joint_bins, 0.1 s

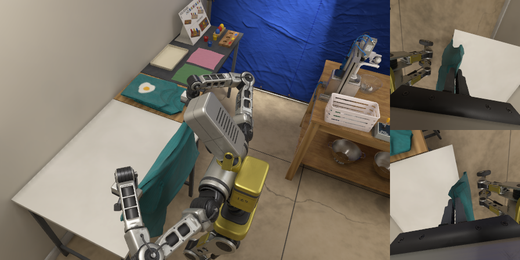R joints 140 69 -117 119 -69 97 -43, 352 -298 317, 7 0 -100, -100 0 -7, 4. L joints 141 70 -118 120 -69 97 138, 347 299 316, 7 0 -100, 100 0 7, 5. Torso joints 426. Base. Camera -102 737 1385, 26 -63 -73, -91 -42 4

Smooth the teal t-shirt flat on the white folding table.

128 128 128 128 128 128 128 0 128 129 128 129 128 128 128 0 128 150 128 128
